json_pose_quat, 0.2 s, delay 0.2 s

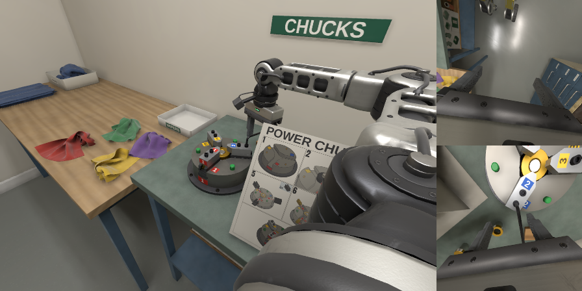R 315 -575 1002, 1 2 -100, 95 -31 0, 72. L 357 188 1307, 0 0 -100, 0 100 0, 110. Base. Head -53 36. Camera 93 -70 1358, 49 -65 -58, -79 -61 0
{"right": {"position": [0.315, -0.575, 1.002], "rotation": [0.004, -0.810, -0.586, -0.008], "gripper": 0.072}, "left": {"position": [0.357, 0.188, 1.307], "rotation": [0.000, -0.001, 1.000, -0.001], "gripper": 0.110}, "base": [0.000, 0.000, 0.000], "head": [-0.919, 0.621]}

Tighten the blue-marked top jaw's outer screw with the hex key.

{"right": {"position": [0.342, -0.564, 1.002], "rotation": [0.010, -0.809, -0.587, -0.016], "gripper": 0.032}, "head": [-0.918, 0.620]}
